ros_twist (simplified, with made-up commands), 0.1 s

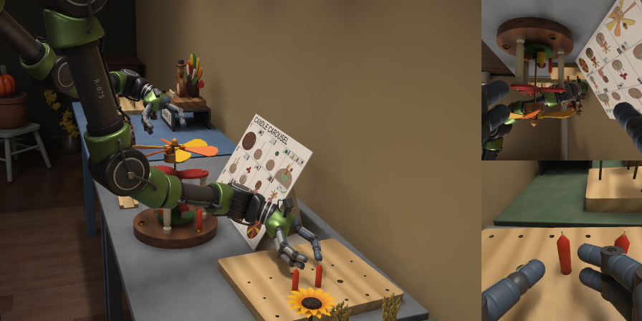R 476 -524 77, -28 -90 -34, -95 30 0, 28, tips 0 -23 146, 12 22 147, -12 22 146. L 662 166 221, -33 -79 -51, 90 -43 8, 90, tips 0 54 145, 12 -53 146, -12 -53 146. Base. Camera -493 -1123 685, 73 61 -32, 65 -76 3

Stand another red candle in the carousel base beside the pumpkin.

right_twist: {linear: {x: 0.000, y: 0.000, z: 0.000}, angular: {x: 0.00, y: 0.00, z: 0.00}}
right_gripper: {position: 0.028}
right_thumb: {thumb_x: 0.000, thumb_y: 0.000, thumb_z: 0.000}
right_index: {index_x: 0.000, index_y: 0.000, index_z: 0.000}
right_middle: {middle_x: 0.000, middle_y: 0.000, middle_z: 0.000}
left_twist: {linear: {x: 0.000, y: 0.000, z: 0.000}, angular: {x: 0.00, y: 0.00, z: 0.00}}
left_gripper: {position: 0.090}
left_thumb: {thumb_x: 0.000, thumb_y: 0.000, thumb_z: 0.000}
left_index: {index_x: 0.000, index_y: 0.000, index_z: 0.000}
left_middle: {middle_x: 0.000, middle_y: 0.000, middle_z: 0.000}
cmd_vel: {linear: {x: 0.000, y: 0.000}, angular: {z: 0.00}}
